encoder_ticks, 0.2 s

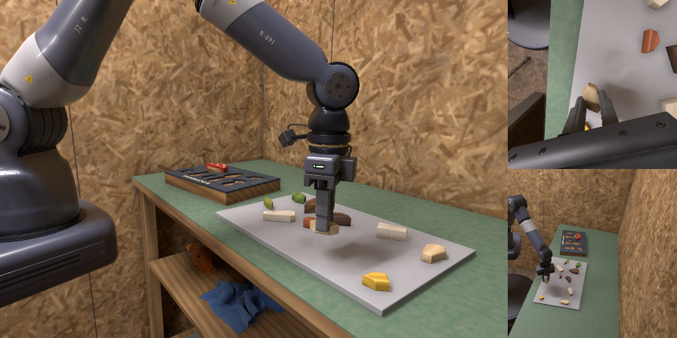R joints 49 46 80 0 53 27, 385 -375 81, 0 0 -100, 97 24 0, 23. Torso joints 499. Camera -89 -609 286, 75 62 -22, 64 -77 0
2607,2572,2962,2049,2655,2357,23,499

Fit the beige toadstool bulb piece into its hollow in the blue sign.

2527,2524,3031,2045,2639,2462,14,499
